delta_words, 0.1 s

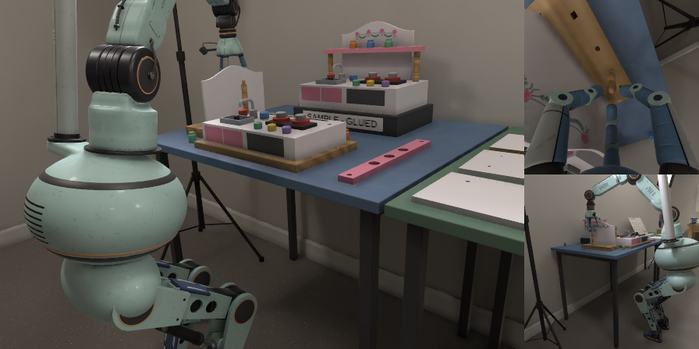R -115 148 1449, 0 100 0, 29 -1 96, 28, tips 0 -22 146, 19 11 146, -19 11 147. Base. Camera 1060, -2 32 95, 100 7 0

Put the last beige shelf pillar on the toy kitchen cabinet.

R down 4 tipaway 0t500501500i501500500m500500500
